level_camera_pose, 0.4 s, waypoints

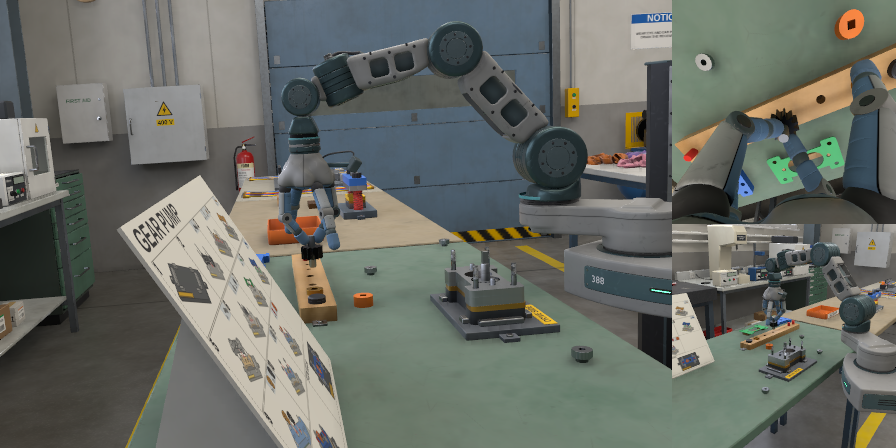R -63 221 1258, 0 100 1, -90 0 -44, 7, tips 0 -14 156, 103 0 153, 0 12 157, -104 0 153. Base. Camera 1177, -1 16 99, 100 6 0
R484555565500600501410500456007t500500500i500500500m500500500r500500500 B500500500

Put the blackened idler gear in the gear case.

R500543552500600500413500451000t500519489i494500503m500474482r507500503
